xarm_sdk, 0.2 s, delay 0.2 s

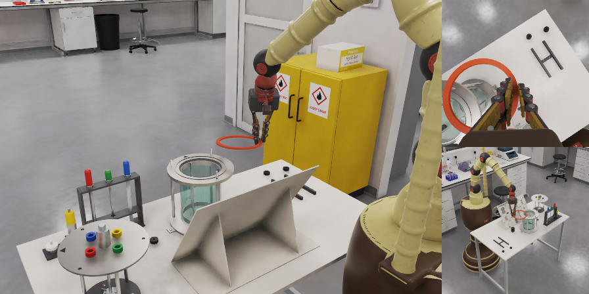R 602 66 268, 23 -15 -96, -51 -86 1, 11. Base. Camera -375 920 810, 74 -53 -41, -58 -82 1
arm.set_servo_cartesian([602.0, 66.1, 268.4, 179.4, -15.8, -30.8])
arm.set_gripper_position(72)
base.move(0.0, 0.0, 0.0)

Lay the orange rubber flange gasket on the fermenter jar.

arm.set_servo_cartesian([629.7, 154.9, 290.1, 181.1, -18.9, -6.6])
arm.set_gripper_position(0)
